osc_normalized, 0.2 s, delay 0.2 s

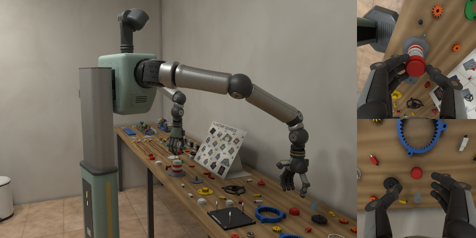R 503 -642 105, -1 0 -100, 26 96 0, 63, tips 0 -41 145, 23 39 146, 0 40 147, -23 39 147. L 401 71 142, -1 0 -100, 98 19 -1, 42, tips 0 28 145, 23 -23 146, 0 -32 147, -23 -23 145. Base. Camera -599 -1323 602, 58 80 -15, 81 -59 -1

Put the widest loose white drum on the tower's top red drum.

[0.003, -0.007, -0.220, 0.000, 0.000, 0.000, 0.10, 0.000, -0.020, 0.003, 0.000, 0.006, 0.000, 0.000, 0.009, 0.000, 0.000, 0.006, 0.000, 0.002, 0.004, -0.118, 0.000, 0.000, 0.000, 0.57, 0.000, 0.000, 0.000, 0.000, 0.000, 0.000, 0.000, 0.000, 0.000, 0.000, 0.000, 0.000, 0.000, 0.000, 0.000]
